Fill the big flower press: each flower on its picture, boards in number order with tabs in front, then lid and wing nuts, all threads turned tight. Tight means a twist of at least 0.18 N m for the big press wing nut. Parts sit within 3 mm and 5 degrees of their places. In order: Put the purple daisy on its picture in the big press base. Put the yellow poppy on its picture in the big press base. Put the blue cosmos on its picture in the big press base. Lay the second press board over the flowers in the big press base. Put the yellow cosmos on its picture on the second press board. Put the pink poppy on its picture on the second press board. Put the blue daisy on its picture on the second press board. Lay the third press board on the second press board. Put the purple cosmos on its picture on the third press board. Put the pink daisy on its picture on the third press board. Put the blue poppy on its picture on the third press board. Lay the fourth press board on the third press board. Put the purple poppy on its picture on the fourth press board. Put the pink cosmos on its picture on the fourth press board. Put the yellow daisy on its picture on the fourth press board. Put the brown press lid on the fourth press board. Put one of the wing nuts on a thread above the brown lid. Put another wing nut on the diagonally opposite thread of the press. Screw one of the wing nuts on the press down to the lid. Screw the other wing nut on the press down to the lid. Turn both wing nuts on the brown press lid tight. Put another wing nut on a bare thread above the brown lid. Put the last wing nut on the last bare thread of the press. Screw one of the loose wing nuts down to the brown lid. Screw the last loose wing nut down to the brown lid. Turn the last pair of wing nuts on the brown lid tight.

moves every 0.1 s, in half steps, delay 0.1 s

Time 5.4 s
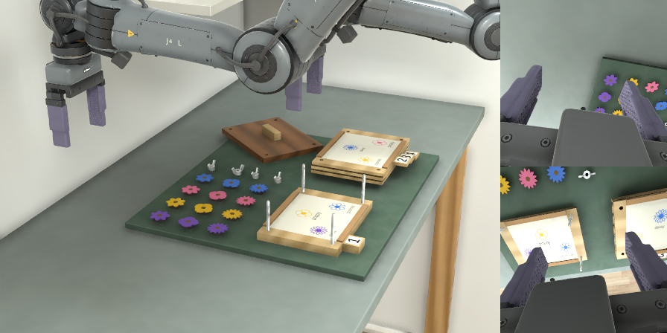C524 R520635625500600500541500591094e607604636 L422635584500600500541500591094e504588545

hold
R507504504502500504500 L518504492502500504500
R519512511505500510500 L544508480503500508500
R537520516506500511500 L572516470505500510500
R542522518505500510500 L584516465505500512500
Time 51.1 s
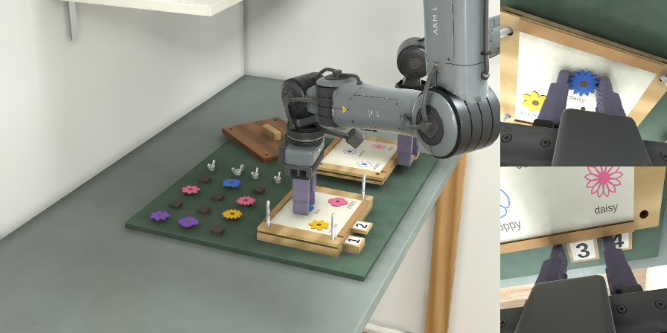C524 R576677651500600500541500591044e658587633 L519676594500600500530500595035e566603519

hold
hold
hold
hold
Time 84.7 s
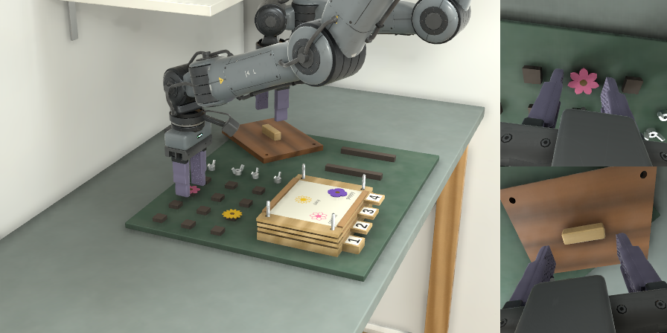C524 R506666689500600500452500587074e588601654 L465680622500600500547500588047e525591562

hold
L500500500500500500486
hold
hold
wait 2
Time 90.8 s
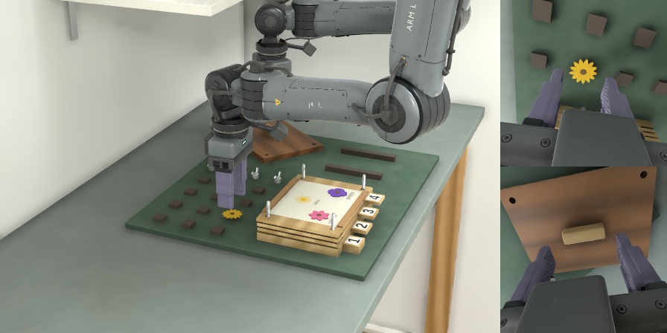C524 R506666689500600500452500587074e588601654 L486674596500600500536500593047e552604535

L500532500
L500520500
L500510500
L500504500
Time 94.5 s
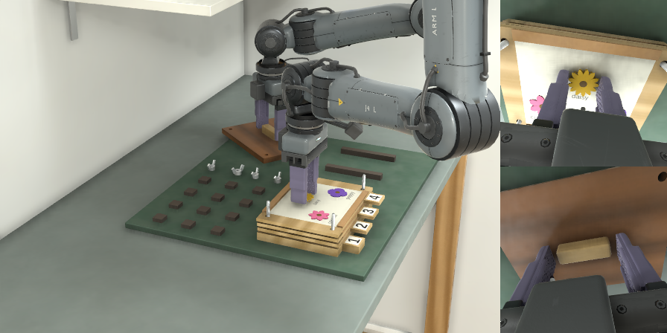C524 R506677689500600500452500588074e587600658 L519671594500600500545500589035e565603517

hold
hold
R498500499500500500474 L500498500500500500509
hold
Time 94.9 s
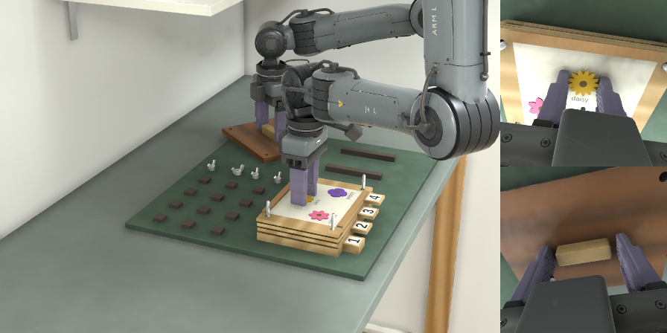C524 R506678689500600500452500588074e587600658 L519671594500600500545500589035e565603517

hold
hold
hold
hold
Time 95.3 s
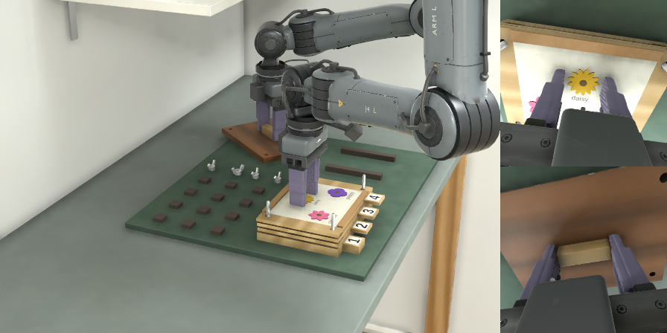C524 R506678689500600500452500588060e587600658 L519671594500600500545500589044e565603517

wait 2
R504472483500504500500 L488474492500492500484
R507448461500508500500 L473448479500482500500
R511448433500516500500 L453452462500474500500
R518462412500526500500 L438470452500468500500
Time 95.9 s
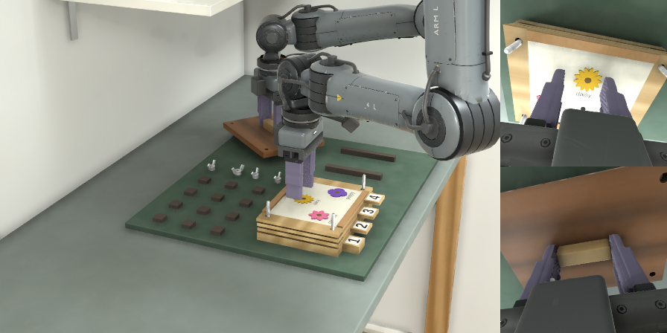C524 R507672685500600500455500589060e589601654 L516665592500600500539500592044e566602516

R520470401500528500500 L431484445500464500500
R520472401498528499500 L429494444500464500500
R518472399498528499500 L428498446499464502500
R518472399500530500500 L428500446499466502500
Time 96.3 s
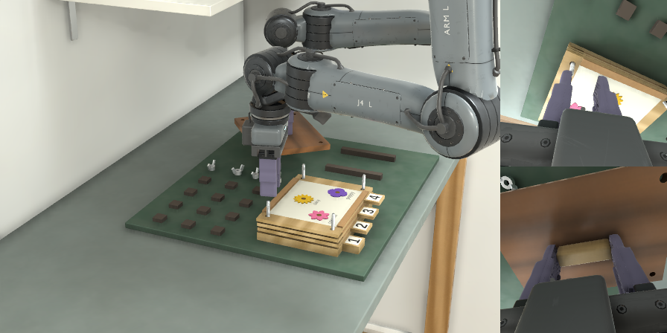C524 R511665664500600500475500597060e599604645 L502661580500600501514499599028e569603519

R518468402500530500500 L428500446500466500500
R520466406498528499500 L434498451500468500500
R519476405500528500500 L449498464499478502500
R520492398500528500500 L467500477499488502500
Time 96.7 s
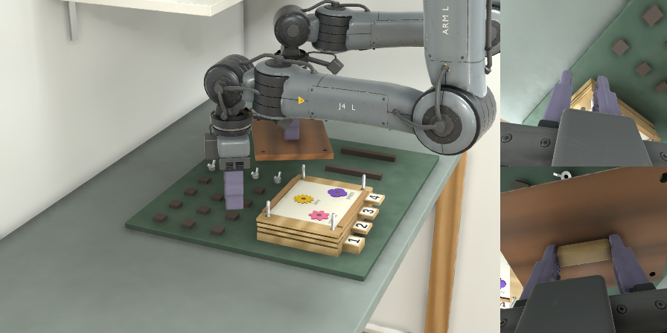C524 R515658642500600500497500600060e606604642 L486660568501600501488499599028e565604525

R521500396498528499500 L482500484
R520500398498528499500 L489500491
R518498397500528500500 L495500496
R520498398500528500500
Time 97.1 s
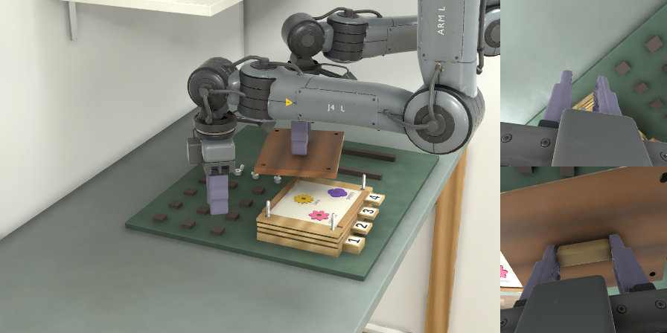C524 R520657616500600500522500597060e606604644 L481660564500600500482500598028e563604526

R518498402499528502500
R516500411499524502500
R512502434500514500500
R508504457
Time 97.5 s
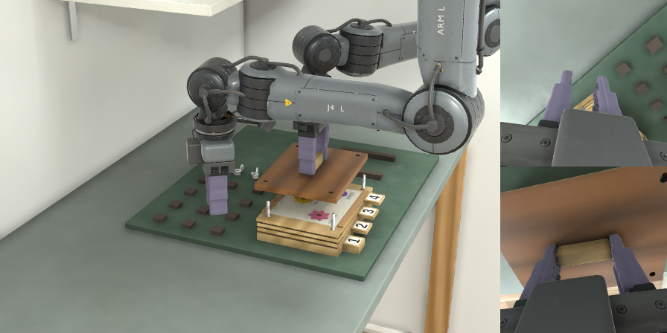C524 R524657598499600500540500592060e602604642 L481660564500600500482500598028e563604526

R504504477 L499500502
R502504489
hold
hold
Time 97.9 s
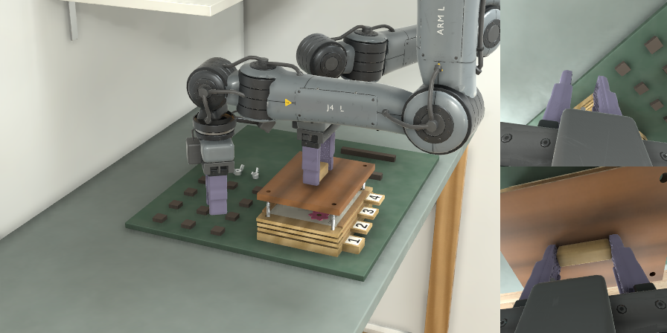C524 R525658591500600501541500591060e600604640 L481660564500600500482500598028e563604526

hold
R499500502
R499504502
R500506500
R500508500
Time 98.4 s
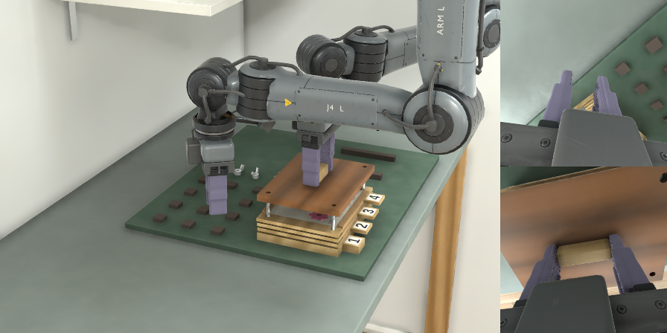C524 R525659591500600500541500591060e601604640 L481660565500600500482500598028e563604526

R500510500
R500510500
R500506500
R499502502
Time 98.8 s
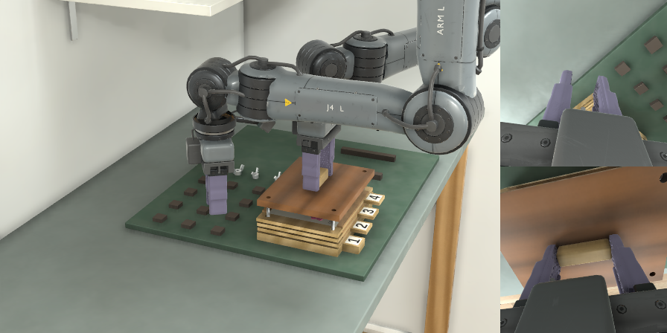C524 R525661591500600501541500591060e601604640 L481660565500600500482500598028e563604526

hold
hold
hold
R500512500
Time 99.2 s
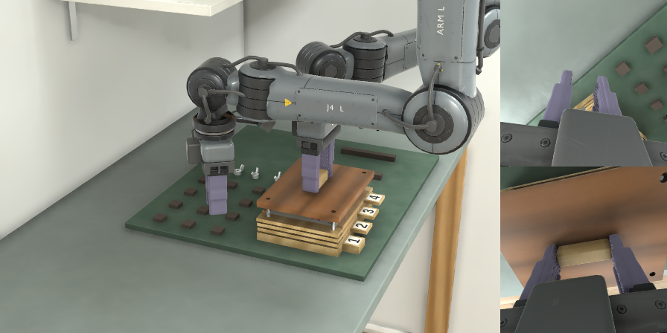C524 R525662591500600500541500591060e601604640 L481660565500600500482500598028e563604526

R500526500
R501522498
R498510499499500502512
hold
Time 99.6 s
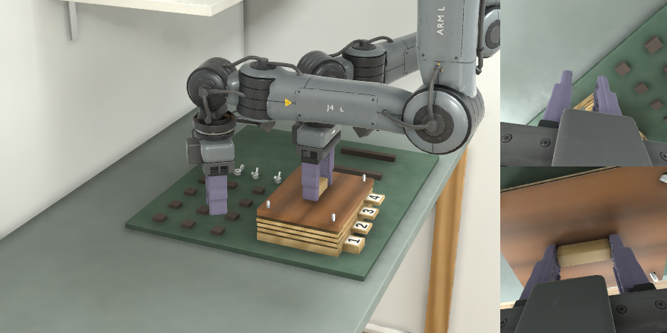C524 R525666591500600500541500591060e601604639 L481660564500600500482500598028e563604526

R500500500
hold
hold
hold
R502466504
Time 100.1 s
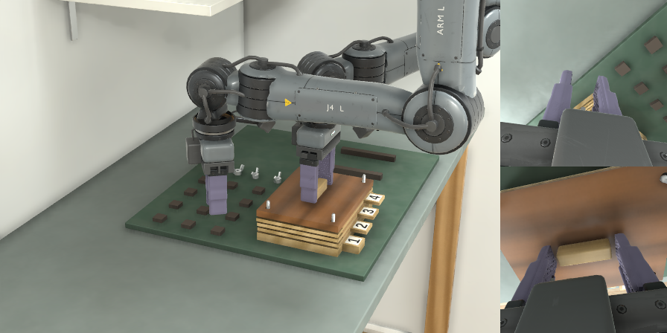C524 R525666591499600500541500591072e601604639 L481660564500600500482500598028e563604526

R504436514500498500500 L503502505
R509442545501486498500 L512506532
R517462578501472498500 L523510562500506500500
R523482596501456498500 L530512581500540500500
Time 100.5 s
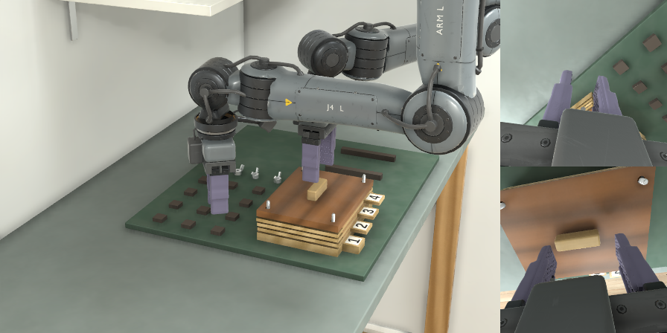C524 R526656595499600500537500593072e603604643 L482661567500600500483500598028e563604526

R523498602500446500460 L533514587500576500500
R523506602500442500460 L533514587500592500500
R523510602500440500460 L533514590500596500500
R520512602501440498500 L533514590501596498500
